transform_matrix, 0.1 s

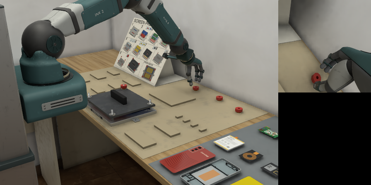R 772 192 48, 11 3 -99, 96 24 11, 36, tips 15 21 125, 24 72 125, 6 72 125. Base. Camera -200 -924 568, 48 80 -36, 85 -53 -3
matrix: -0.240 0.964 0.111 0.772 0.971 0.238 0.027 0.192 0.000 0.114 -0.993 0.048; gripper: 0.036; thumb: 0.015 0.021 0.125; index: 0.024 0.072 0.125; middle: 0.006 0.072 0.125
base: 0.000 0.000 0.000

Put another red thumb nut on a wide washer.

matrix: -0.236 0.965 0.115 0.778 0.972 0.235 0.028 0.192 0.000 0.118 -0.993 0.033; thumb: 0.015 0.022 0.124
